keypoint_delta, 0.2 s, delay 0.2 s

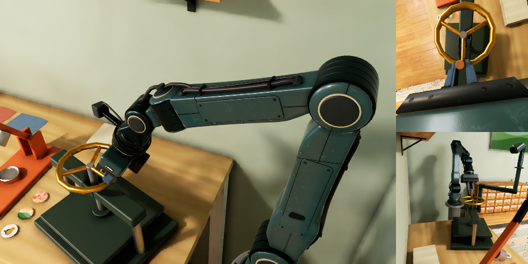R -180 583 528, -42 89 19, 41 0 91, 17. Camera 843, 0 66 75, 100 0 0

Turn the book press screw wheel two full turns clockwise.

R499498500484499461515499535
